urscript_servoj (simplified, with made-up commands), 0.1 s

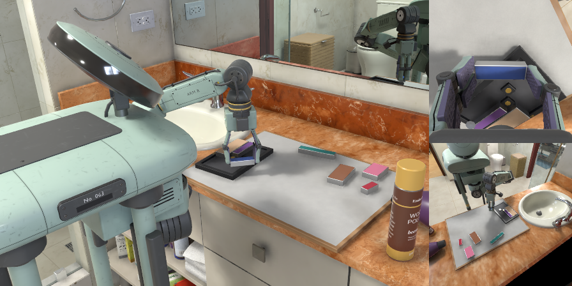R joints -76 109 53 118 -127 -110 69, 545 56 74, 1 0 -100, -82 57 -1, 70. Torso joints 561. Base. Camera -269 -825 673, 57 71 -42, 76 -65 -6
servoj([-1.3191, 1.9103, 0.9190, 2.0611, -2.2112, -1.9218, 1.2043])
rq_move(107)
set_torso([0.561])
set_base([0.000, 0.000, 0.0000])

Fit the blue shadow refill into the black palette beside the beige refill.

servoj([-1.3869, 1.9233, 0.9421, 2.0355, -2.2005, -1.9167, 1.4778])
rq_move(123)
set_base([0.000, 0.000, 0.0002])
